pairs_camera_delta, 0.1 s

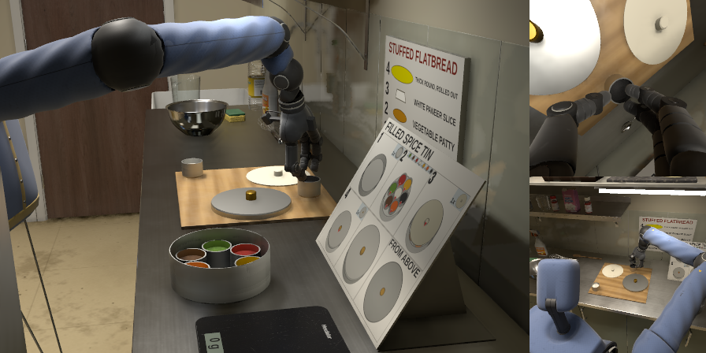R 100 -18 1618, 19 79 58, 46 -60 66, 21, tips 0 -22 176, 15 21 178, -15 21 178. Base. Camera 560, -1 -95 -30

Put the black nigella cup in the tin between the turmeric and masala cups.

position x=+0 y=+6 z=+1 rotation rx=-0.1 ry=+0.0 rz=-0.1 thumb thumb_x=+0 thumb_y=+0 thumb_z=+1 middle middle_x=+0 middle_y=+0 middle_z=+0 | base forward=+0 left=+0 turn_left=+0.0
